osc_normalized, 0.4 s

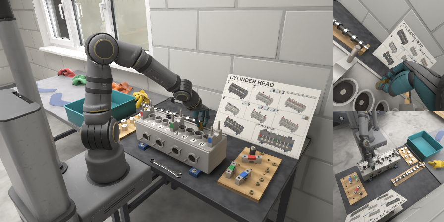R 456 -121 935, 0 -1 -100, 99 -16 1, 6, tips 18 29 104, 21 49 107, 5 46 104. Base. Camera -276 -609 1433, 66 61 -44, 66 -75 -5

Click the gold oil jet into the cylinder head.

[0.005, -0.003, 0.076, 0.000, 0.000, 0.000, 0.70, 0.005, -0.060, 0.007, 0.005, 0.047, 0.006, 0.000, 0.044, 0.004, 0.000, 0.000, 0.000]
